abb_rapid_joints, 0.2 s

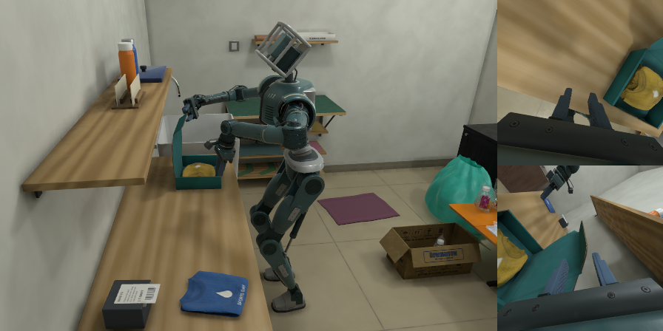R joints 59 61 -63 95 -20 45 -163, 519 -154 288, 26 97 -5, 24 -1 97, 45. L joints 110 78 -114 129 -95 70 -115, 386 285 170, 23 -13 -96, 20 -96 18, 31. Torso joints 407. Base. Camera 467 1747 866, -13 -90 -42, -99 14 0
T_ROB_R: MoveAbsJ [58.7,60.8,-62.9,94.9,-19.5,44.7,-162.6], vmax, fine, tool0;
T_ROB_R: g_MoveTo 44.5;
T_ROB_L: MoveAbsJ [110.0,77.6,-114.0,128.8,-95.4,69.8,-115.3], vmax, fine, tool0;
T_ROB_L: g_MoveTo 30.8;
Set_torso [406.5];
Set_base [0.0,0.0,0.0];

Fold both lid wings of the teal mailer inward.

T_ROB_R: MoveAbsJ [58.6,62.4,-62.6,94.8,-18.9,46.4,-161.4], vmax, fine, tool0;
T_ROB_L: MoveAbsJ [109.4,76.1,-112.7,123.4,-88.3,68.8,-114.9], vmax, fine, tool0;
